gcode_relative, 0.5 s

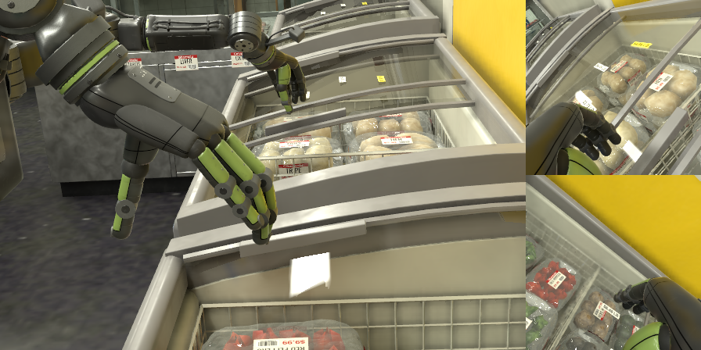R 471 -411 512, 0 0 -100, 100 0 0, 96, tips 15 -12 123, 21 106 124, 4 106 125, -13 107 122, -28 104 102. L 516 642 338, 19 7 -98, -33 -94 -13, 49, tips 16 -11 125, 22 -78 126, 5 -72 125, -13 -75 122, -28 -77 111. Camera 587 -985 758, -9 94 -34, 100 7 -7

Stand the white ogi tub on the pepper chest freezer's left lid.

T1 G91 G1 X0.0 Y-0.2 Z-0.1
T2 G91 G1 X-8.3 Y-42.2 Z13.6 A0.5 B0.8 C-18.4 S96.0
T2 M100 (thumb) -0.6 10.3 -0.9
T2 M100 (index) 0.1 -17.4 -1.9
T2 M100 (middle) 0.0 -18.2 -0.7
T2 M100 (ring) -0.1 -14.8 0.2
T2 M100 (little) 0.4 -14.2 -6.0
